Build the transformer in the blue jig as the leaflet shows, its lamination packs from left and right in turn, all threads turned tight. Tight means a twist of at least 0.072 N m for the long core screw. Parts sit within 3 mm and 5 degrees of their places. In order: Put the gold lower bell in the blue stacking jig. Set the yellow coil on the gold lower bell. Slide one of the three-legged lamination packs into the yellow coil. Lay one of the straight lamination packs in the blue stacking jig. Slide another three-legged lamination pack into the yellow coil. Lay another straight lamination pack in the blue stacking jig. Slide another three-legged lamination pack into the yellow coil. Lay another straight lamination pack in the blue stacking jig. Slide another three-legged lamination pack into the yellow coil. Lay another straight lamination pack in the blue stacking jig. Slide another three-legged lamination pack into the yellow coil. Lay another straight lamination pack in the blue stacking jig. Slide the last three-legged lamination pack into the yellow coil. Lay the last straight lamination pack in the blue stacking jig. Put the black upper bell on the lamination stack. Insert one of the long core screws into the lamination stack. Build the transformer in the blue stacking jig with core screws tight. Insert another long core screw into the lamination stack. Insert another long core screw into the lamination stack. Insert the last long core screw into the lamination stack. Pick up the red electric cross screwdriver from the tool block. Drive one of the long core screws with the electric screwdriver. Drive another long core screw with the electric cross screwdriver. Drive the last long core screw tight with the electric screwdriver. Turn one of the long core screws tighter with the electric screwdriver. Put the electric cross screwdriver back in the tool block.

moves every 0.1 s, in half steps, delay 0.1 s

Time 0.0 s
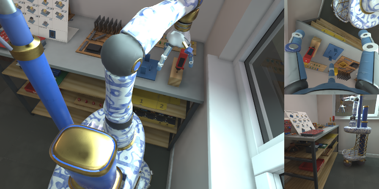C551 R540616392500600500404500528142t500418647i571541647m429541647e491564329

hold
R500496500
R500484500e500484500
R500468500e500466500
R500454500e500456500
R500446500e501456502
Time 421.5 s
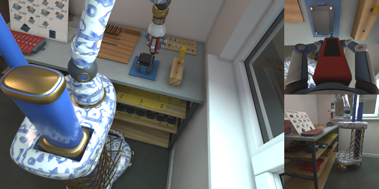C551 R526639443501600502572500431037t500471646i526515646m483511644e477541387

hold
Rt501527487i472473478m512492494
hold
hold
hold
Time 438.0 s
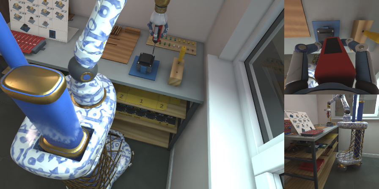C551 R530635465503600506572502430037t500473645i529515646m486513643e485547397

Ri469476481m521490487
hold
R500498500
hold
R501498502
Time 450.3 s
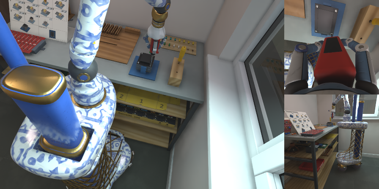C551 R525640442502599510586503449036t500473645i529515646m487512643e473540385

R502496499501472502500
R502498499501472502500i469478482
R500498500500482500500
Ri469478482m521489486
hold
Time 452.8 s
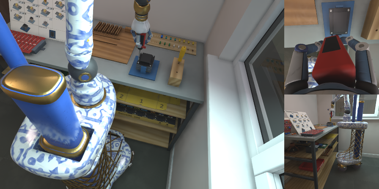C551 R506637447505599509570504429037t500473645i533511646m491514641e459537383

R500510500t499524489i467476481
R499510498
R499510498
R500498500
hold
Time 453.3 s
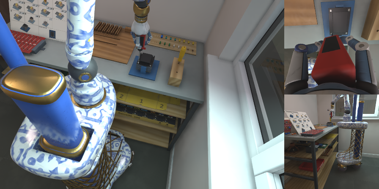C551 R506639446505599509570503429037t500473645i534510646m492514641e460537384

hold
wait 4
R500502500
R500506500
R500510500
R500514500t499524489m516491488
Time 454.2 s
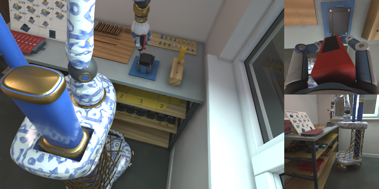C551 R506639447505599510570503429037t500473645i535510646m492514641e460537384

hold
hold
R500514500i460487481m512483490
R502514499
R503514498500502500500
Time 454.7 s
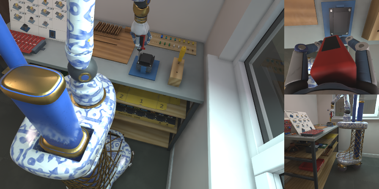C551 R506639447505599510571504429036t500472645i532512646m490512641e460537384

R502514496
hold
R500514500
R501516502
hold
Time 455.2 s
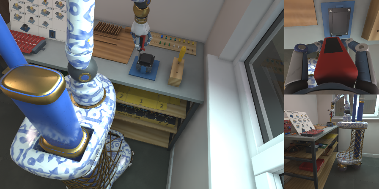C551 R507639447505599511570504429036t500472645i528515645m486511642e461538384

R501514502
R497514502
R497514502498502501500
hold
R499514498
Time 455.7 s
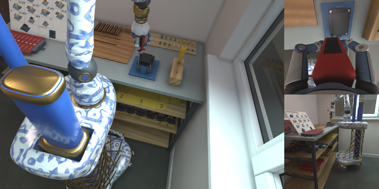C551 R506640447505599510569504428035t500472645i528515645m486511642e461538384

R497516499
R499516498
R501514497
hold
R502516499497502499500
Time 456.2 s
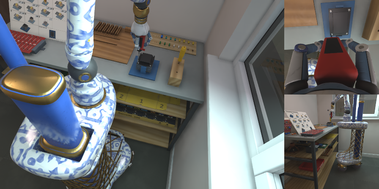C551 R506640447505599511569504428035t500472645i527516645m486510642e461538384

hold
hold
hold
hold
hold
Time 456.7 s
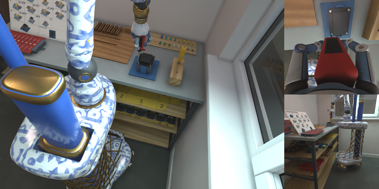C551 R506640447505599511569504428035t500472645i527516645m486510642e461538384

hold
hold
R500516500497502499500
hold
hold
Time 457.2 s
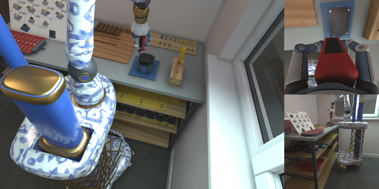C551 R506640447505599510568504427035t500472645i527516645m486510642e461538384

hold
hold
hold
hold
R502514499498502501500
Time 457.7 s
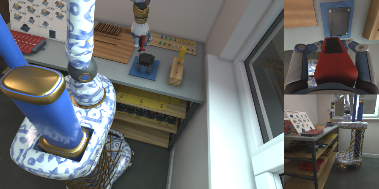C551 R506640447505599510568504427035t500472645i527516645m486510642e461538384

hold
R500516500
hold
hold
hold
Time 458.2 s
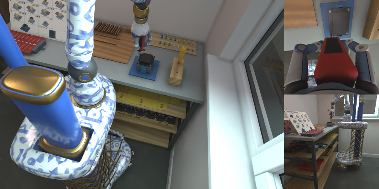C551 R506640447505599511568504427035t500472645i527516645m486510642e461538384

hold
hold
R500516500497502499500
hold
hold
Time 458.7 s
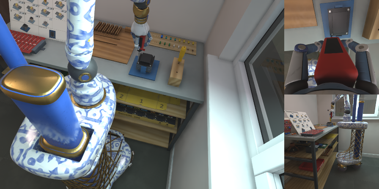C551 R506640447505599510567504426035t500472645i527516645m486510642e461538384

hold
hold
hold
hold
hold
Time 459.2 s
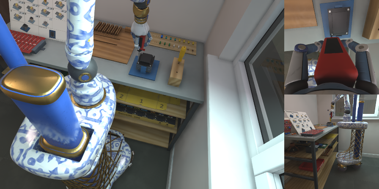C551 R506640447505599510567504426035t500472645i527516645m486510642e461538384

hold
R502516499497502499500
hold
hold
hold
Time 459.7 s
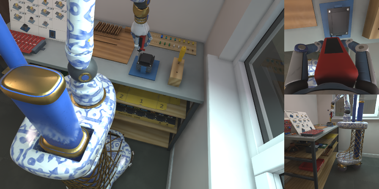C551 R506640447506599510567504425035t500472645i527516645m485510642e461538384

hold
hold
hold
hold
hold
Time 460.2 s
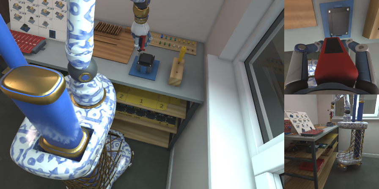C551 R506640447506599510567504425035t500472645i527516645m485510642e461538384

hold
hold
hold
hold
hold
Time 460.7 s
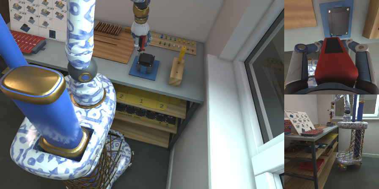C551 R506640447506599510567504425035t500472645i527516645m485510642e461538384

hold
hold
hold
hold
hold
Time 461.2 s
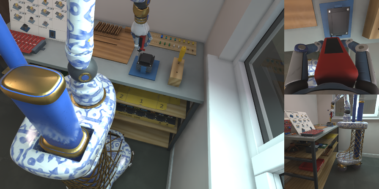C551 R506640447506599510567504425035t500472645i527516645m485510642e461538384

hold
hold
R499508496497496499500
R500498493496492498500
R500492493496490498500m519487487
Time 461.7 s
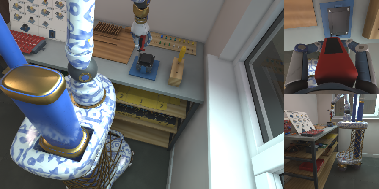C551 R506639446506599510569503427036t500472645i526516645m484510643e460538384

R500486493496490498500m521487486
R499486496i470480483m522487485
hold
hold
R500498500500498500500
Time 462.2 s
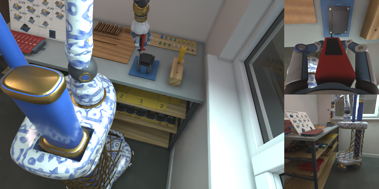C551 R506638445506599508572501430036t500472645i525517646m484510643e459537383

Ri471479483m523488485
hold
hold
R501498504498500501500
R504498509495500503500
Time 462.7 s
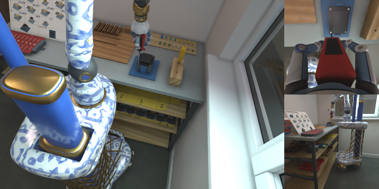C551 R506637445506599508572501431036t500472645i526517646m484510643e459537383

R505500511495500503500
R503502508497500502500i471478482m523488484
R499504503
R498508501
R500510500
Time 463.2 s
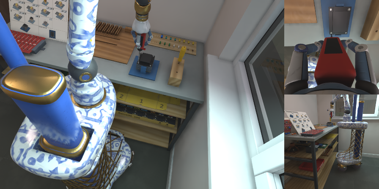C551 R507638447504600505572501431036t500472645i526516646m485510643e463538385

R499510498
R500498500
R500496500m521488486
hold
hold
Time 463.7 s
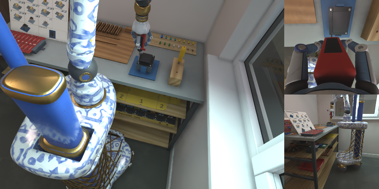C551 R507639447504600505572501431036t500472646i527516646m485510642e463538385

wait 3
R499494498
R499490498
R501490497504500499500
R501492497509502499500
R501496497
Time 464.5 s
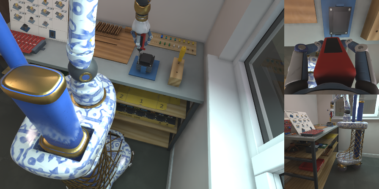C551 R507638447504600507572502431036t500472646i527516646m485510642e461538384

R500500500504500499500
R500500500
hold
hold
hold
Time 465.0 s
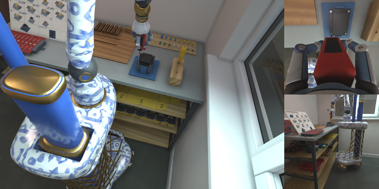C551 R507638447504599510572504431036t500472646i527516646m485510642e460537384

hold
R500500500499500498500
R500504500
R500508500
R500508500
R500508500
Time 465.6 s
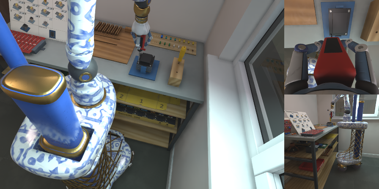C551 R507640447505599509572503431036t500472646i527516646m485510642e461538384

R500510500
R500498500
hold
R500498500
hold
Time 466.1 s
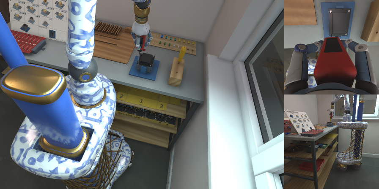C551 R507640447505599509572503431036t500472646i527515646m485510642e461538384

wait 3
R500504500
R500510500
R500514500
R500514500
Ri468480481m519488488
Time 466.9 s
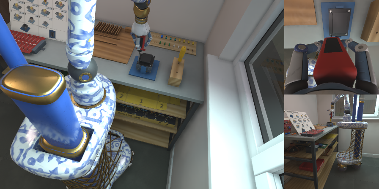C551 R507640447505599510572503431035t500472645i528515646m486511641e461538385

R501512497498502501500i467482482m518487489
R501514497
hold
R500514500
hold
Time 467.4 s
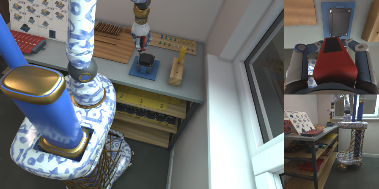C551 R507640447505599510572503431036t500472645i530514646m488512641e461538385

R501516502
R502498503500500500500
hold
hold
hold
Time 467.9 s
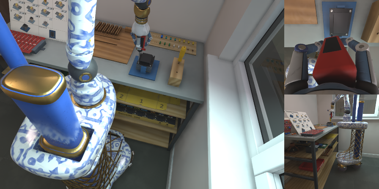C551 R507640447504599510574504432036t500473645i531513646m489513642e462538385

hold
R503498501502492499500
R503496501502480499500
R503496501502474499500
R502496499501472497500i466481481m518487487
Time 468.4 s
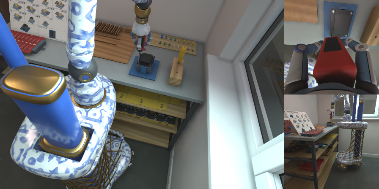C551 R507640447503599510581504442036t500472645i528515646m487511642e462538384

R502496499499470498500t500525488i468480482
R502496499500470500500
R503498501501472502500i470479482m521489486
R502498499500472500500
R502498499500482500500
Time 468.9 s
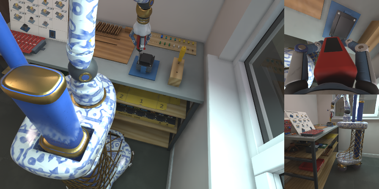C551 R507640447501599511594503465036t500472645i528515646m487511642e463538385

Ri470478482
R500498500
hold
R500496500i470478482m521490486
R500482500
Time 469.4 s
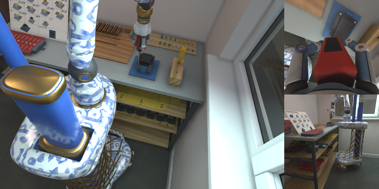C551 R508640447500599511595503468036t500472645i529515646m487511642e463538385

R500468500
R501468509502506499500i470477482
R503478522500514500500
R509488547500528500500
R513494568502540499500
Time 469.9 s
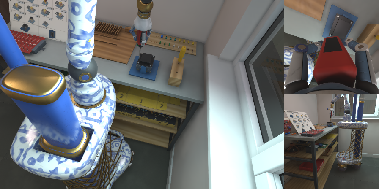C551 R508634452502599511591503458036t500472645i530514646m488512642e464538386

R516498578502548499500i469477481m520491486
R513500575502548499500
R510506558502536499500
R506510534503520498500
R503506515
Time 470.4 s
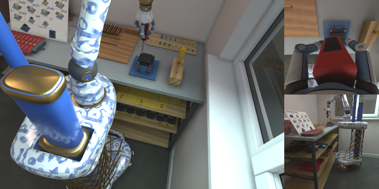C551 R512635468506599510572502430036t500472645i530514646m489512641e473542395

R499500503503502501500i469476481m519491488
hold
hold
hold
R500498500
R499502503
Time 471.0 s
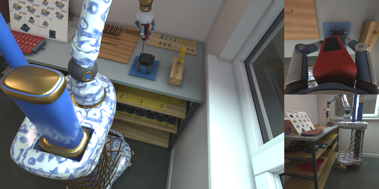C551 R512636469506599511571503430036t500472645i531513646m489513641e473542395

R500506507
R500510507
R499510503
R500506500
R500502500
